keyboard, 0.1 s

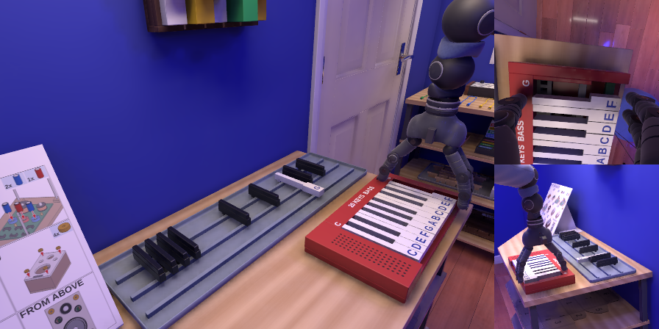R 399 379 655, -1 100 0, 76 1 -65, 152, tips 0 -91 177, 15 87 178, -15 87 178. Base. Camera 438, -1 43 90, 100 3 0

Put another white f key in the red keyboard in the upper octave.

> a1 r7 w1
